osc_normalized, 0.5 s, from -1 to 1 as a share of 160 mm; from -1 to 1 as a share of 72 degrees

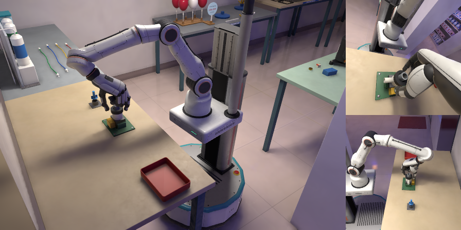R 515 -103 107, 0 0 -100, -79 62 0, 43, tips 21 22 177, 21 111 178, 9 62 105, -14 57 93, -31 55 84. Base. Camera 1058 938 866, -54 -62 -57, -76 65 1

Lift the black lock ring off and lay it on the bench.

[0.000, 0.000, 0.000, 0.002, 0.002, 0.020, 0.56, 0.000, 0.074, 0.000, 0.000, -0.069, 0.000, 0.000, 0.000, 0.000, 0.000, 0.000, 0.000, 0.000, 0.000, 0.000, 0.000, 0.000, 0.000]
